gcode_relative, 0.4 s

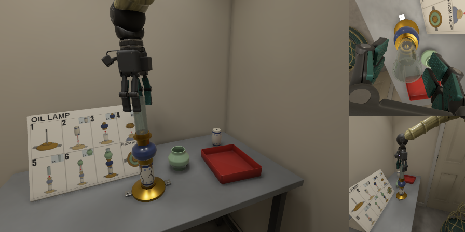R 839 -2 316, 1 0 -100, 80 -61 1, 70. Base. Camera 352 82 422, 88 -36 -30, -39 -92 -5

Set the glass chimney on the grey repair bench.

G91 G1 X-0.4 Y0.3 Z-5.4 A0.0 B0.0 C0.2 S69.3
